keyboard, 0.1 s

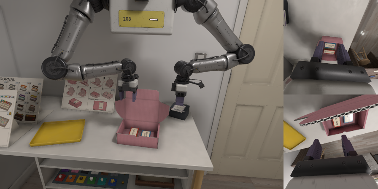R -65 354 810, 0 100 0, 98 1 -21, 59. L 209 353 783, 0 100 0, -21 0 -98, 40. Base. Camera 1401, 1 38 93, 100 -3 0

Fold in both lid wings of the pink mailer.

B 0 -6 -0.8
